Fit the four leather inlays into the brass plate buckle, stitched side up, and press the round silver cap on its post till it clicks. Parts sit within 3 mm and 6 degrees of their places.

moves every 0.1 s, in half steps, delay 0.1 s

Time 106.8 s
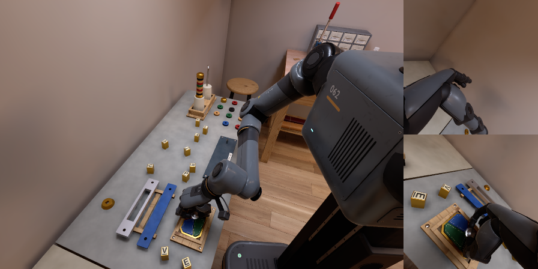C540 R499657332512599499402512516010t517527608i525563609m506544569r487541561e556610412 L470557255460516590588481543096t517513622i529394623m506393625r482393621e592580205

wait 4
R500500502
R498502502
R498504502
R498504502
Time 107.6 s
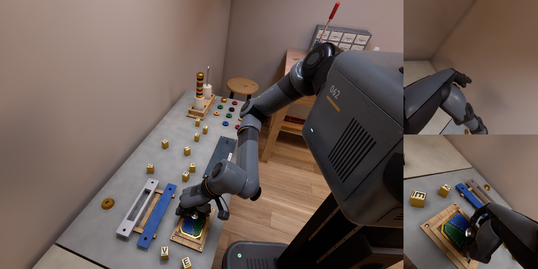C540 R499657332512599499402512516010t517527608i525563609m506544569r487541561e556610412 L470557255460516590588481543096t517513622i529394623m506393625r482393621e592580205

hold
R498504502
hold
hold
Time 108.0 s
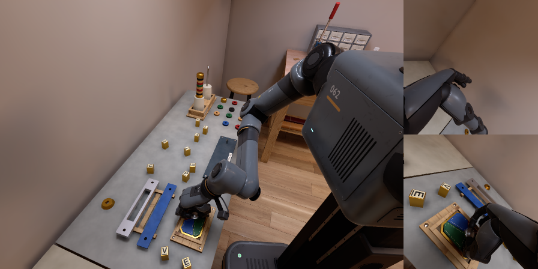C540 R499658332512599499402512516010t518527608i525563609m506544569r487541561e556610412 L470557255460516590588481543096t517513622i529394623m506393625r482393621e592580205

R500504500
hold
R500504500
hold
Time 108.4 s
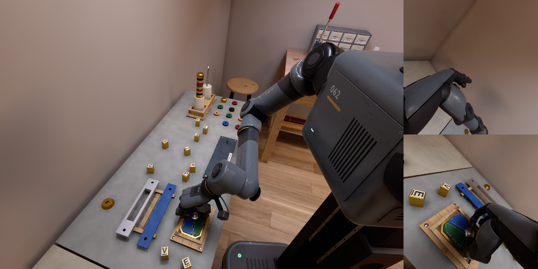C540 R499658332512599499402512516010t518527607i525563609m506544569r487541561e556610412 L471557255460516590588481543096t517513622i529394623m506393625r482393621e592580205

hold
Rt500501500i500499500
Rt501500500i500499500
Rt500499500i500501500
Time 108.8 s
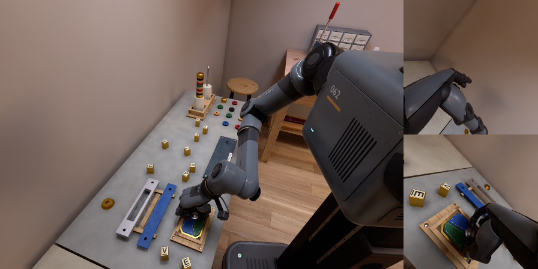C540 R499658332512599499402512516010t517527607i525563609m506544569r487541561e556610412 L471557255460516590588481543096t517513622i529394623m506393625r482393621e592580205

Rt500498500i500502500
Rt500497501i500503500
Rt500496501i500503500
Rt500495500i500504500
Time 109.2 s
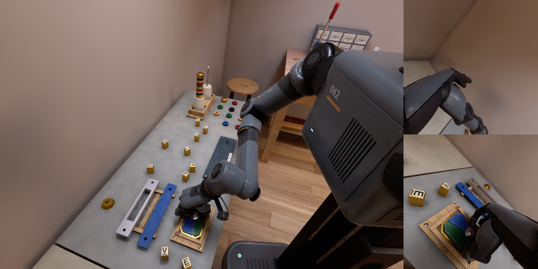C540 R499659332512599499402512516013t517525608i526566609m506544569r487541561e556610412 L470557255460516590588481543096t517513622i529394623m506393625r482393621e592580205

Rt500497500i500504500m500500501r500500501
Rt500499500m500500503r500499503
Rt500501500m500500504r500499504
hold
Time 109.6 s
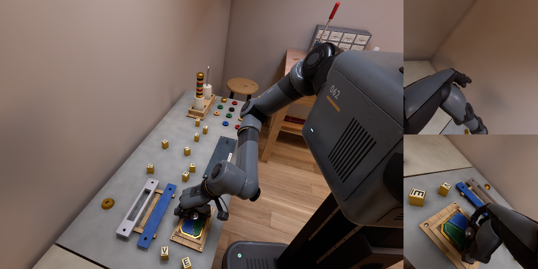C540 R499659332512599499402512516019t517522608i526570609m506544571r487541563e556610412 L470557255460516590588481543096t517513622i529394623m506393625r482393621e592580205

hold
R500496500
R500492500
R500484500m500500501r500500501
